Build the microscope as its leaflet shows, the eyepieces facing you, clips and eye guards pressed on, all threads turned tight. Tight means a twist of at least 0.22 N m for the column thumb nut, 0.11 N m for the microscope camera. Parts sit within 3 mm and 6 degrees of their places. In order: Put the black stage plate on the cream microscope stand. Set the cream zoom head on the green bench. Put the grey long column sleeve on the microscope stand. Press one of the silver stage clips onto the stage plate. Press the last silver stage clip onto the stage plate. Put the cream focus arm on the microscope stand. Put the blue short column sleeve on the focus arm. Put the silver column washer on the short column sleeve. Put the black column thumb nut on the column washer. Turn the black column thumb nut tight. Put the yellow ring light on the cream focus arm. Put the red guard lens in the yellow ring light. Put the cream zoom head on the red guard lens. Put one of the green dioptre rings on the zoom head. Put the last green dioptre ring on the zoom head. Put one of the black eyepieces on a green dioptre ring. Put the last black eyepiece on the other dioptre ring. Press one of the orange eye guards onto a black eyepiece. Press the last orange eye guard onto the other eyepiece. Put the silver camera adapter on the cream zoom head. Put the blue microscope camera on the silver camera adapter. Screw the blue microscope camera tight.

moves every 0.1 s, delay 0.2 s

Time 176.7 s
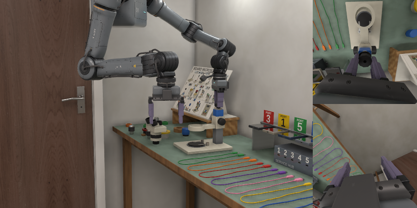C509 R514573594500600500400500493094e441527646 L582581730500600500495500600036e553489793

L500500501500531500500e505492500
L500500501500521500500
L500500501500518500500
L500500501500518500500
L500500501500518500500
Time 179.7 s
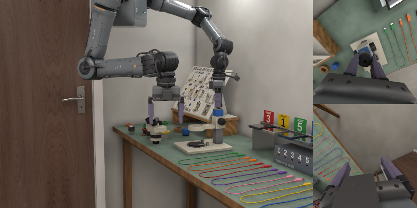C509 R514573594500600500400500493094e441527646 L582581730500600500470500405036e565469788

L501500500500518500500
L501500500500526500500
L501500500500540500500
L501500500500550500500e507486490
L501500500500554500500
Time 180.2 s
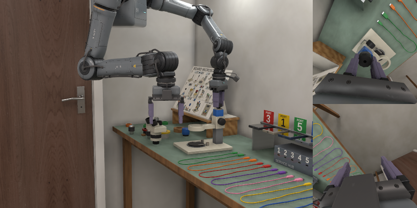C509 R514573594500600500400500493094e441527646 L582581730500600500432500427036e566467786

L501500499500554500500e503494495
L500500499500554500500e500500499
L500500499500546500500e499502501
L500500499500531500500
L500500499500521500500
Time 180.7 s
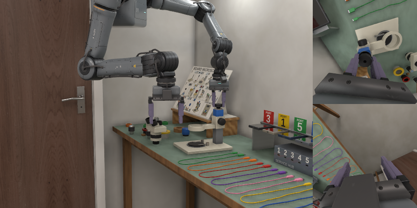C509 R514573594500600500400500493094e441527646 L582581730500600500402500518036e568462783

L500500499500518500500
L500500500500518500500
L500500500500518500500
L500500499500526500500
L500500499500540500500
